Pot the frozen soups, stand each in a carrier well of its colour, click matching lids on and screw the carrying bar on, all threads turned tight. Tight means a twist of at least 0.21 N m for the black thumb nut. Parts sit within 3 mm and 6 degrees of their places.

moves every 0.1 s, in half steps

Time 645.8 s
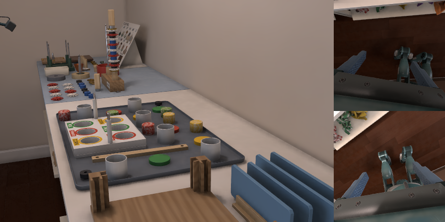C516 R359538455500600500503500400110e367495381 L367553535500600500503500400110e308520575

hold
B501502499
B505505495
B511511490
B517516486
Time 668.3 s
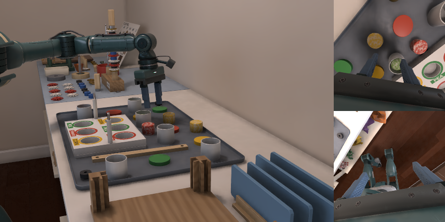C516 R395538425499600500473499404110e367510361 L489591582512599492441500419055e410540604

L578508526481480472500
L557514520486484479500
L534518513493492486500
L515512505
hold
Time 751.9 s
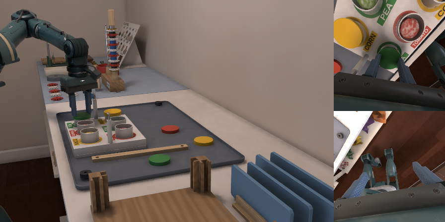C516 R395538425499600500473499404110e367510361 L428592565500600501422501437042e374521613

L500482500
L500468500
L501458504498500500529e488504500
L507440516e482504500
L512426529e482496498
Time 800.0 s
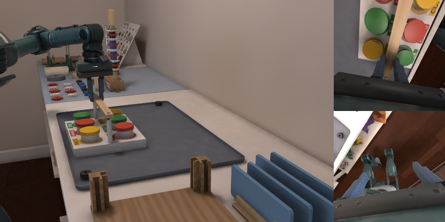C516 R395538425499600500473500404110e367510361 L440582567501600499406500467021e383537614

L500510500
L500506498
hold
hold
hold
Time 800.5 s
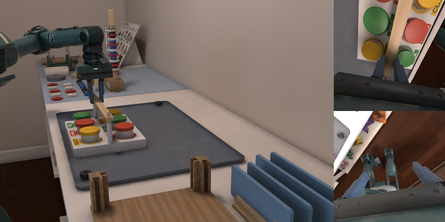C516 R395538425499600500473500404110e367510361 L440583567501600500406500467021e383536614

L502502500498500500512
hold
hold
hold
L500490500
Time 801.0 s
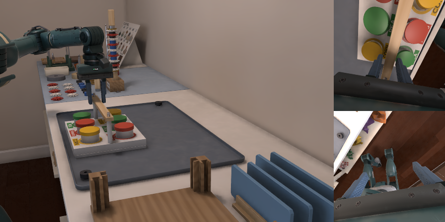C516 R395538425499600500473500404110e367510361 L441583567501600499406500467033e383536614

L502472502500502500500
L509456514502504500508
L522450533506504501500
L541464560509506504500
L556494583511510504500
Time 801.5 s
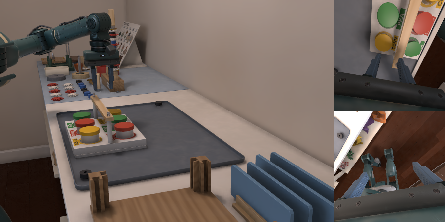C516 R395538425499600500473500404110e367510361 L447573577499600504404500471041e386537614

L565518599516512503500
L566532606518514504500
L567538608520516504500
L568538606522516503500
L570538606522516501500
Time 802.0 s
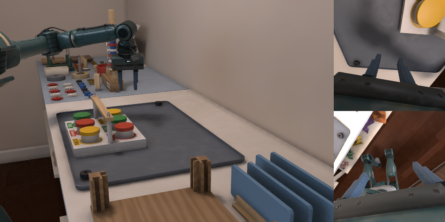C516 R395538425499600500473500404110e367510361 L465581606497598520401500484041e395538611

L570538606522516501500
L570538606520516500500
L570538604520516500500
L567538602518514500500e559512471
L564540597516512499500e563512464
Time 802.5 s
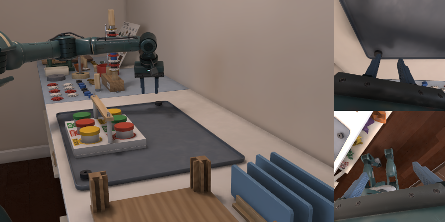C516 R395538425499600500473500404110e367510361 L484591634499593536400499498041e409542605

L552536576513510499500e557512463
L533532548509506498500
L517522526507502497500
L508510512504502499500
L504502503
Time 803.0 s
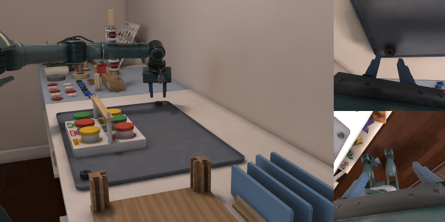C516 R395538425499600500473500404110e367510361 L490597644500591541400500502041e419544598

hold
hold
L501518504
L502536509
L503542507
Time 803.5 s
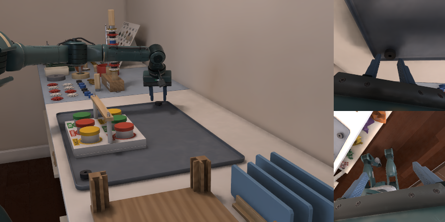C516 R395538425499600500473500404110e367510361 L490602645501591541400500502041e419546598

L502536502
L500522500
hold
hold
L500498500500500500480
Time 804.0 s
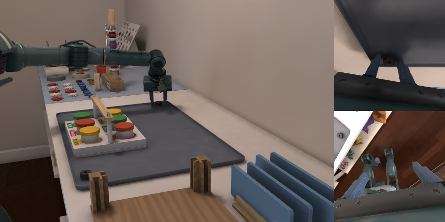C516 R395538425499600500473500404110e367510361 L490606645501591541400500502040e420548597

hold
L500500500
hold
hold
hold
L495486495
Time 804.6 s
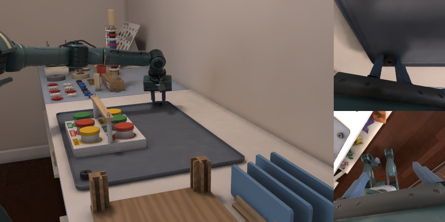C516 R395538425499600500473500404110e367510361 L490606645501591541400500502029e420548597

L487470485
L470456465
L453450443
L439450430
L433454421
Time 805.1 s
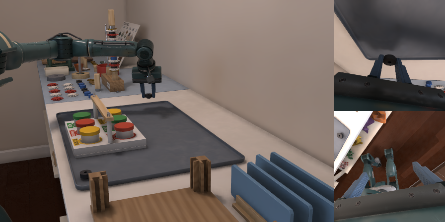C516 R395538425499600500473499404110e367510361 L479594631501591542400501502029e406542607

L431456418
L430456416
L430458416
L430458416
L430456416
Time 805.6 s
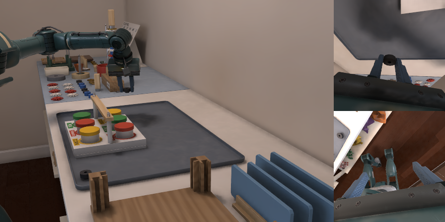C516 R395538425499600500473499404110e368510361 L460582608502591542400501502029e391537612

L429456418e476498507
L429458418e487502503
L433460419
Re500500500 L444470433e500490500
L458480448e498478498
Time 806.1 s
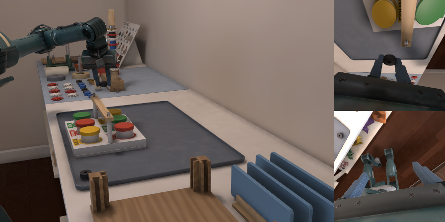C516 R395538425499600500473499404110e368510361 L443572588502591542400501502029e387536613

L464486456498498502500e498470498
L471494463e500478498
L479502473
L489504485
hold
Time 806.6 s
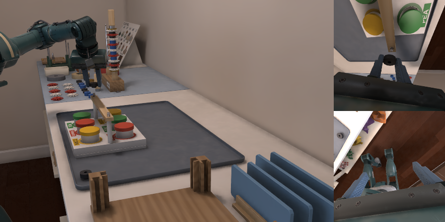C516 R395538425499600500473499404110e368510361 L437571581501591542400501501029e387532613

hold
L498512500
L496524499
L498522500
L500516500
